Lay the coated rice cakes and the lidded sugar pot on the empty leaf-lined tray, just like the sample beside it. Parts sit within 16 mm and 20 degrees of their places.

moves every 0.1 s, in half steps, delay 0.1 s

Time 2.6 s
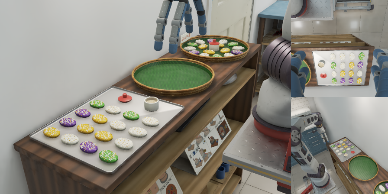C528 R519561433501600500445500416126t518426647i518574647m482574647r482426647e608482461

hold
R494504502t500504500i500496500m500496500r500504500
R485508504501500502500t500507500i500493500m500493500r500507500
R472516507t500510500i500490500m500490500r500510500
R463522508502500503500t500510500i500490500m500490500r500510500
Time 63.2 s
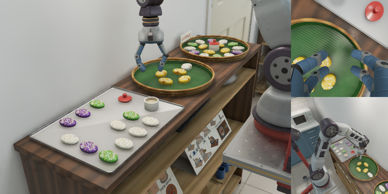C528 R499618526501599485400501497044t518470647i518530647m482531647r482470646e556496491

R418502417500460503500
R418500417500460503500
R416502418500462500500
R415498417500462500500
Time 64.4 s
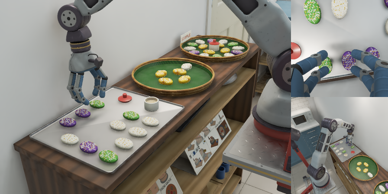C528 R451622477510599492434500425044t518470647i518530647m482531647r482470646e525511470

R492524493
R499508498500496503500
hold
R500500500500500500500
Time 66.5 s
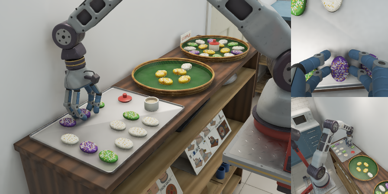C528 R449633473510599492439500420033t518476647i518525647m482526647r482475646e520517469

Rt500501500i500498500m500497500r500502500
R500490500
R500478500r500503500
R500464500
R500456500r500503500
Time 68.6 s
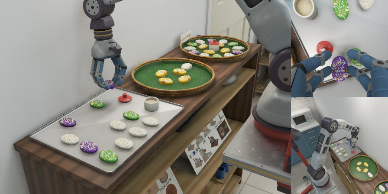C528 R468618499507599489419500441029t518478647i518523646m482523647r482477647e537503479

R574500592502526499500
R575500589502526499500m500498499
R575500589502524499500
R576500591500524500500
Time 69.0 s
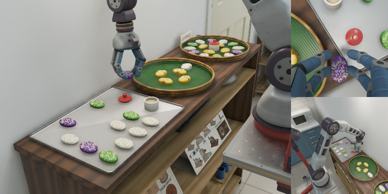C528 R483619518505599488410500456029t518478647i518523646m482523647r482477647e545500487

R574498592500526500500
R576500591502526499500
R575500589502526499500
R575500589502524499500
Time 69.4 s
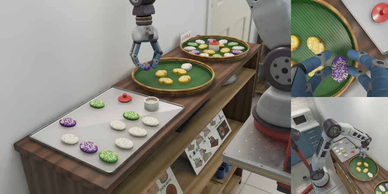C528 R498618536503599487404500473029t518478647i518523646m482523646r482477647e553499495

R574500592500524500500
R574504592500526500500
R572510589502526499500r500502499
R564520579502522499500
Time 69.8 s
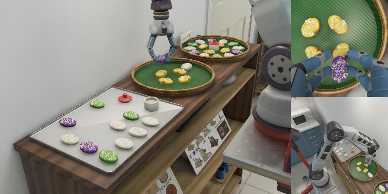C528 R513619555500599487400499491029t518478647i518523646m482523646r482477647e560500503

R554528567502520499500
R537536544500516500500m500499500
R518534524500512500500
R507524509
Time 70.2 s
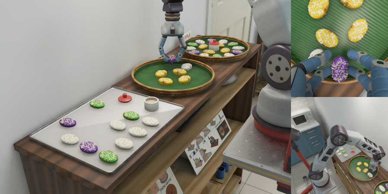C528 R522625567499599487400499504029t518478647i518523646m482523647r482477646e564503512

R502508503502502499500
hold
Rm500498499r500501500
hold
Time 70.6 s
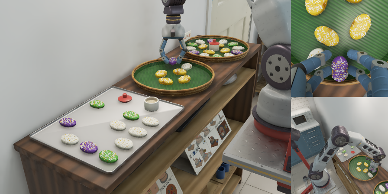C528 R523627568499599487400500505029t518478647i518523646m482523647r482477646e563505514

R500502500
R500510497
R500518497r500502500
R500520497
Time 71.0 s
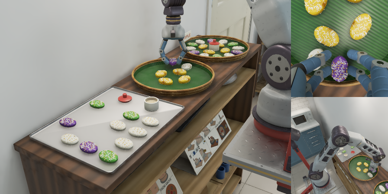C528 R523628568499599487400500505029t518478647i518523646m482523646r482477646e563505514

R500520500
R500516500
R500512500
hold
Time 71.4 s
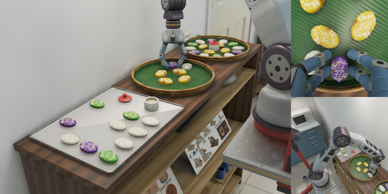C528 R523632568499599487400500505029t518478647i518523646m482523646r482477647e562506516

Rm500499500
hold
hold
hold
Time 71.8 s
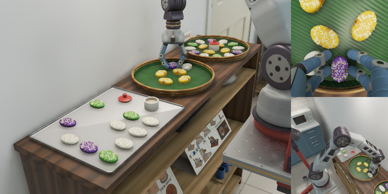C528 R523632568499599487400500505029t518478647i518523646m482523647r482477647e562507516

Rt500498500i500502500m500501500r500500499
Rt500494500i500505500m500504500r500496500
Ri500506500m500506500r500494500
hold
Ri500502500
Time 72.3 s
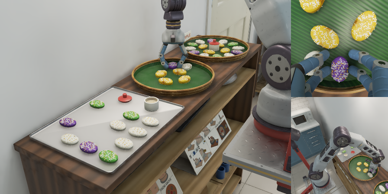C528 R523632568499599487400500505038t518473647i518527647m482527647r482474647e562507516

Rr500499500
Rm500499500
Rm500499500
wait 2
R500482500t500498500i500502500m500502500r500498500
R499460496
R490444477500496500500
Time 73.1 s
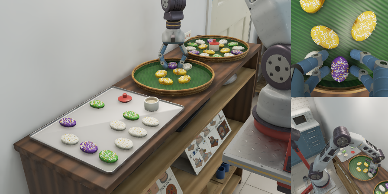C528 R523631568499599487400500505042t518471647i518529647m482529647r482471647e562506516

R479442450500490500500
R468454423500482500500
R459470405497478500500
R454488396497476500500
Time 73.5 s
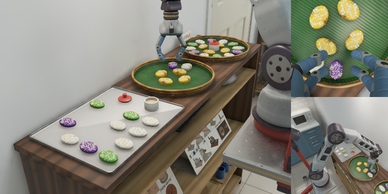C528 R519620559500599488400500499045t518470647i518530647m482530647r482470647e564500506

R455494393497476500500
R455498393497476500500
R453500394497478500500
R455500393498478501500
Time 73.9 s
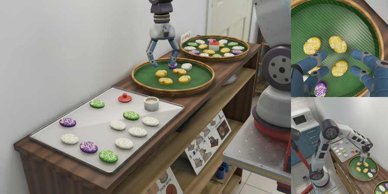C528 R511618537503599487402500482045t518470647i518530647m482530647r482470647e561495495

R455500393498476501500
R455500393497476500500
R453502394497476500500
R454500396498478501500
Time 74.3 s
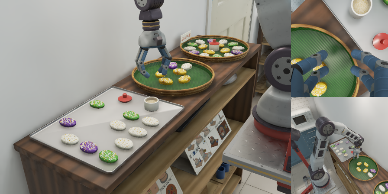C528 R502618515505599486406500466045t518470647i518530647m482530647r482470647e558493485

R454500396498478501500
R455500393497476500500
R455500393499476498500
R455500393499476498500
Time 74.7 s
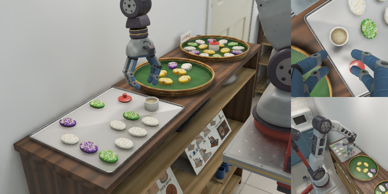C528 R493618493508599487413500451045t518470647i518530647m482530647r482470647e554493476

R455500393497478500500
R453506394497478500500
R456510398497478500500
R460522407498478501500
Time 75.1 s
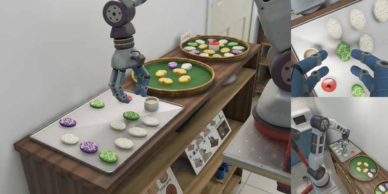C528 R484619471511599488422501437045t518470647i518530647m482530647r482470647e548494467

R468530423498480501500
R479538450497484500500
R488536474497490500500
R495524491
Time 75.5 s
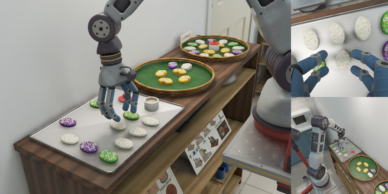C528 R478624455513599489432501427045t518470647i518530647m482530647r482470647e540498460

hold
R500500500
hold
hold
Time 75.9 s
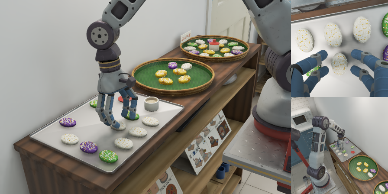C528 R478627454513599488433500426045t518470647i518530647m482530647r482470647e538500460

hold
R503508500500498500500
R506518498
R504522499
R502520499
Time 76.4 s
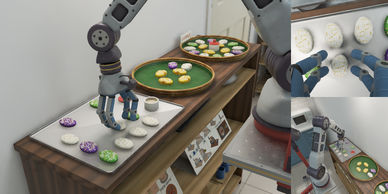C528 R478630454513599489434500425045t518470647i518530647m482530647r482470647e538500460

R500516500
R500512500
R500506500
hold
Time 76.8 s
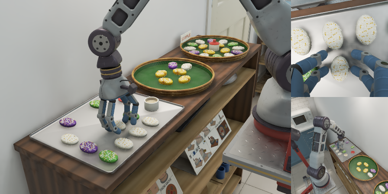C528 R478633454513599489434500425045t518470647i518530647m482530647r482470647e536502460

hold
Rt500503500i500498500m500498500r500502500
R502500499t500506500i500495500m500495500r500505500
Rm500495500
Rt500504500i500495500m500495500r500505500
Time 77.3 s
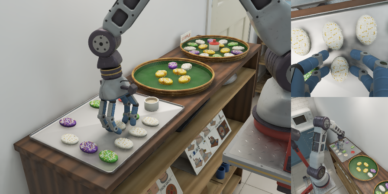C528 R478633454513599489434500425038t518474647i518528647m482528647r482472647e536502460

Ri500498500m500498500r500502500
Rt500502500i500498500m500498500r500502500
Rt500502500
Rt500501500i500498500m500498500r500503500
Ri500499500m500497500
R500498500t500499500r500503500
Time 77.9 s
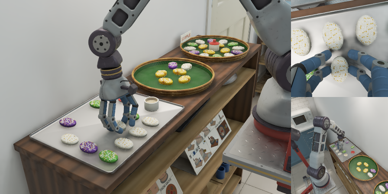C528 R478633454513599489434500425030t518478647i518524646m482525647r482475647e536502460

R500488500
R500478500m500497499
R500464500r500503499
R500458500
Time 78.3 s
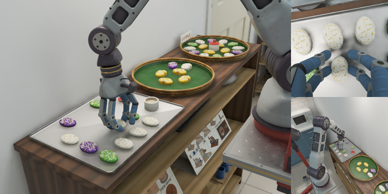C528 R478630454513599489434500425030t518477647i518523646m482524647r482476647e537501460

R500456500
R500466500
R500478500
hold
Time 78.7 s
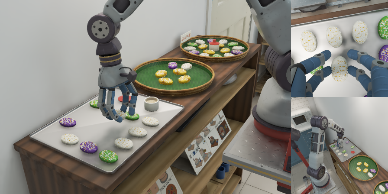C528 R478622454513599489434500425030t518477647i518523646m482523647r482477647e542498460

hold
hold
hold
R505492516500502500500
R510486535500506500500
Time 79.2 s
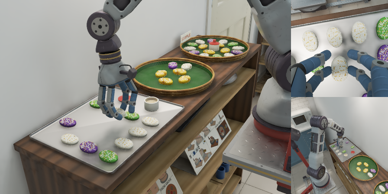C528 R479621454513599489434500425030t518477647i518523646m482523647r482477647e542497460

R518486562500508500500
R524490580500510500500
R532494597500510500500m500497499
R533498604502510499500
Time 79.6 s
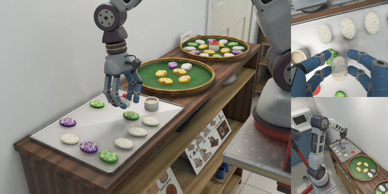C528 R482619467512598487429500429030t518477647i518523646m482523647r482477647e546495465

R534500608502508499500
R534500608502510499500
R535498610501510502500
R534500608501510502500m500498500
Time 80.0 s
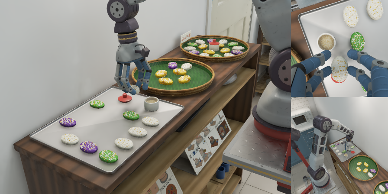C528 R489619489511598487424500435030t518477647i518523646m482523646r482477647e549495474

R534500608502510499500
R534500608502510499500
R534498608502510499500
R534500608502510499500
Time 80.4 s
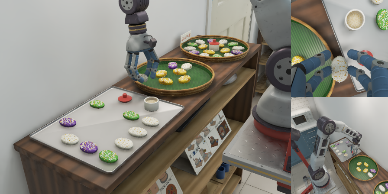C528 R495618512510599486420499440030t518477647i518523646m482523647r482477647e552495483

R534502608502508499500
R534500608500508500500
R534500608500510500500
R534502608502510499500
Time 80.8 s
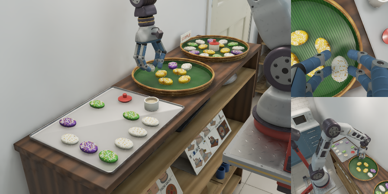C528 R501618534509598485416499445030t518477647i518523646m482523647r482477647e554498494

R534504608503510500500m500498499
R531508605503510500500
R530518593502510499500
R525528577500508500500
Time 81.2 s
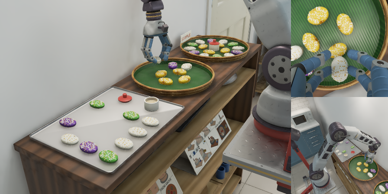C528 R508620556508599485413500452030t518477647i518523646m482523646r482477647e555503505

R516536553500506500500
R508534529
R503522510502502499500m500499500
R502508503
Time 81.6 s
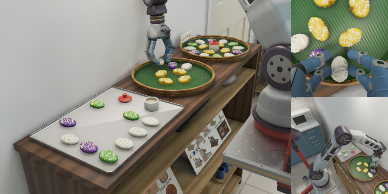C528 R510626565508598484411500455030t518477647i518523646m482523646r482477647e554509514

hold
hold
hold
R499508498
R500518497
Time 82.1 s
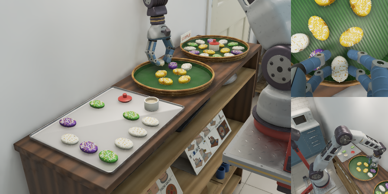C528 R511627566508599485411500455030t518477647i518523646m482523647r482477647e554510515

R502522499
R500520500
R498516501
R500512500
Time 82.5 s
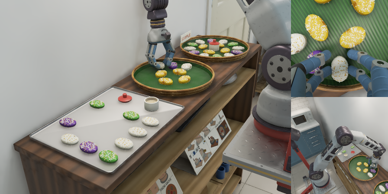C528 R511631565508599485411500455030t518477647i518523646m482523647r482477647e553511516

hold
R500502500m500498499
hold
hold
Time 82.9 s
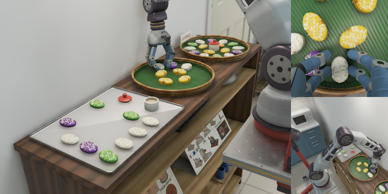C528 R511632565508599485411500455030t518477647i518523646m482523647r482477647e553512516

Rm500498500
Rt500498500i500502500m500500501r500500499
Rt500495499i500505500m500504500r500496499
Rt500495500i500505500m500505500r500495500
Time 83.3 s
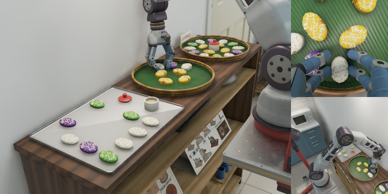C528 R511632565508599485411500455031t518476647i518523646m482524647r482477646e553512516

Rm500505499r500495500
Ri500502500m500503500
hold
hold
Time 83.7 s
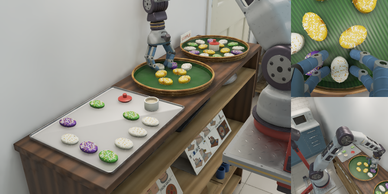C528 R511632565508599485411500455041t518472647i518528647m482529647r482471646e553512516

hold
R500482500t500498500i500502500m500502500r500498501
R498462497
R487444480501496502500m500501500r500499500
R471442459501492502500
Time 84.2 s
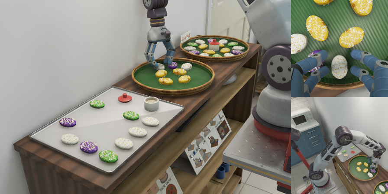C528 R510627565508599485411500455044t518470647i518530647m482530647r482469647e553510515

R455452436501486502500
R444472422501484502500
R438486411501484502500
R435494411501484502500
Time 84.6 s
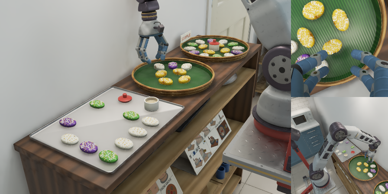C528 R501619551508599487415500447045t518470647i518530647m482530647r482470646e553504505

R435498411501484502500
R435500411501484502500
R437500410501484502500
R437500410501482502500
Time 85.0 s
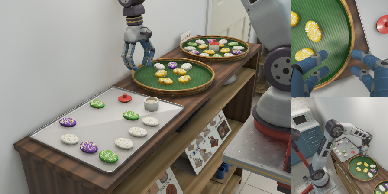C528 R488618533509599489422500437045t518470647i518530647m482530647r482470646e548502496

R435500411501482502500
R435500411501484502500
R435500411501484502500
R435500411500484503500
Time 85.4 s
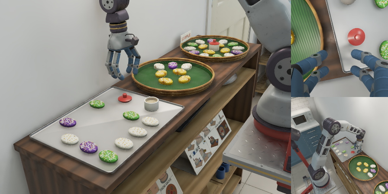C528 R476618514509599492430501429045t518470647i518530647m482530647r482470646e542502487

R435506411500484503500
R438512414501484502500
R445524423501484502500
R456532438500486503500
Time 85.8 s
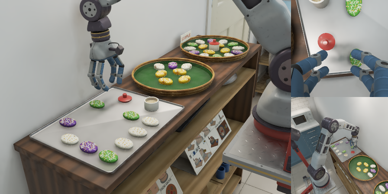C528 R463620496509599494439501421045t518470647i518530647m482530647r482470646e535505479

R471538459500490503500
R484536477501492502500
R494524492500496500500
hold
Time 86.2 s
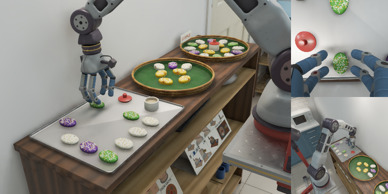C528 R458627488508600495445501417045t518470647i518530647m482530647r482470646e529509475

hold
R501508502
R501518502500498500500
R501522502
